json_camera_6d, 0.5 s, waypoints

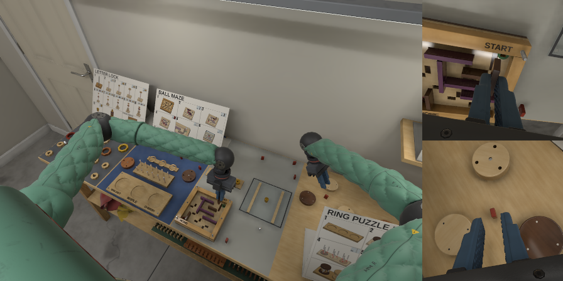R 496 188 1035, 41 86 29, -74 50 -45, 21. L 39 240 1014, -3 83 56, 87 29 -40, 7. Base. Camera 989, -4 -68 -73
{"right": {"position": [0.496, 0.188, 1.035], "rotation": [0.530, 0.031, -0.847, -0.740, 0.504, -0.445], "gripper": 0.021}, "left": {"position": [0.039, 0.240, 1.014], "rotation": [0.493, -0.474, 0.730, 0.870, 0.293, -0.396], "gripper": 0.007}, "base": [0.000, 0.000, 0.000]}

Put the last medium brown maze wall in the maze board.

{"right": {"position": [0.497, 0.189, 1.037], "rotation": [0.528, 0.037, -0.849, -0.743, 0.503, -0.440], "gripper": 0.021}, "left": {"position": [0.037, 0.260, 1.020], "rotation": [0.472, -0.479, 0.740, 0.881, 0.268, -0.389], "gripper": 0.000}, "base": [0.000, 0.000, 0.001]}
